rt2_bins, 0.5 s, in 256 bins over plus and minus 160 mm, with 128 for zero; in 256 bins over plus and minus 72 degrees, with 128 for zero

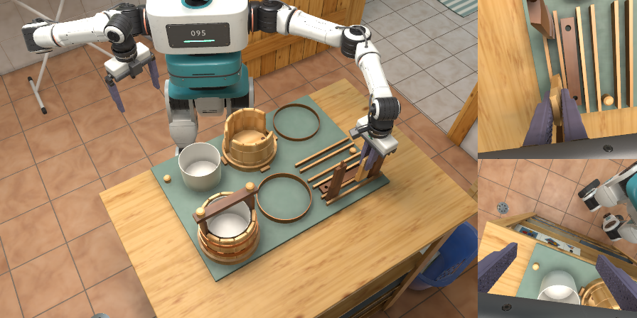R 340 -190 279, 0 0 -100, -69 73 0, 128. L 524 523 129, 0 0 -100, -87 -49 0, 14. Base. Camera 1320 127 1282, -58 -1 -81, 2 100 -2

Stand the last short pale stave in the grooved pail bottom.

0 128 128 128 128 128 128 0 126 124 137 128 128 124 255 128 128 128
